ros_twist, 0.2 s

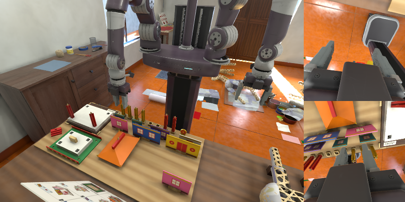R 391 -194 928, 0 0 -100, -1 -100 0, 37. L 165 375 983, 1 1 -100, 0 -100 -1, 94. Base. Camera 889 197 1384, -75 -33 -58, -41 91 1

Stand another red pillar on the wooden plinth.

right_twist: {linear: {x: -0.115, y: 0.237, z: -0.016}, angular: {x: -0.01, y: -0.02, z: 0.00}}
right_gripper: {position: 0.037}
left_twist: {linear: {x: 0.000, y: 0.000, z: 0.000}, angular: {x: 0.00, y: 0.00, z: 0.00}}
left_gripper: {position: 0.094}
cmd_vel: {linear: {x: 0.000, y: 0.000}, angular: {z: 0.00}}
